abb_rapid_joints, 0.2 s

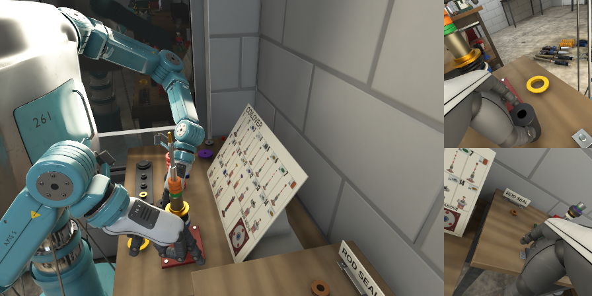R joints 16 17 -5 134 17 -102 23, 439 -220 920, 0 14 -99, 100 -4 0, 72, tips 15 -12 123, 16 105 124, 6 44 74. L joints 63 41 -98 98 99 -37 -31, 327 80 755, -37 -9 -93, -23 97 0, 19, tips 15 -22 124, 16 -70 125, 6 -43 68. Torso joints 303. Base. Camera 573 -535 1329, -10 85 -51, 99 12 0
T_ROB_R: MoveAbsJ [16.5,16.6,-4.9,133.5,17.1,-101.6,23.0], vmax, fine, tool0;
T_ROB_R: g_MoveTo 72.0;
T_ROB_R: Set_thumb [15.1,-12.3,123.0];
T_ROB_R: Set_index [15.6,105.5,123.8];
T_ROB_R: Set_middle [6.1,44.0,74.0];
T_ROB_L: MoveAbsJ [63.1,41.2,-98.1,98.5,99.2,-37.1,-30.5], vmax, fine, tool0;
T_ROB_L: g_MoveTo 19.4;
T_ROB_L: Set_thumb [15.2,-22.3,124.0];
T_ROB_L: Set_index [15.5,-70.3,125.2];
T_ROB_L: Set_middle [6.4,-43.3,67.6];
Set_torso [303.0];
Set_base [0.0,0.0,0.0];

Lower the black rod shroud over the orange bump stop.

T_ROB_R: MoveAbsJ [16.6,16.6,-4.9,133.6,17.1,-101.8,23.1], vmax, fine, tool0;
T_ROB_R: g_MoveTo 71.6;
T_ROB_R: Set_thumb [15.0,-12.0,123.1];
T_ROB_R: Set_index [15.8,105.6,124.2];
T_ROB_R: Set_middle [6.1,44.0,73.8];
T_ROB_L: MoveAbsJ [67.0,42.7,-99.3,102.5,99.2,-37.7,-27.1], vmax, fine, tool0;
T_ROB_L: g_MoveTo 4.9;
T_ROB_L: Set_thumb [17.2,-42.1,119.0];
T_ROB_L: Set_index [18.0,-51.3,120.1];
T_ROB_L: Set_middle [6.3,-43.3,65.5];
Set_base [-0.1,0.0,0.0];
